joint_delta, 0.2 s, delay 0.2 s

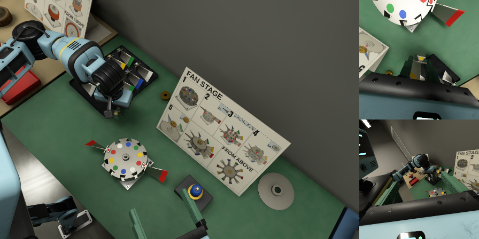R joints 67 46 -4 115 -53 72 -10, 418 -196 1266, 6 100 -7, 95 -8 -31, 110. L joints 105 44 -77 111 -92 99 -66, 459 195 1000, 0 0 -100, -73 68 0, 31. Torso joints 445. Base. Camera 369 -263 1828, 29 35 -89, 86 -50 9

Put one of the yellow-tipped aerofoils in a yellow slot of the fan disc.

R500500501500500500500500 L515343486401489505199469 B500500500
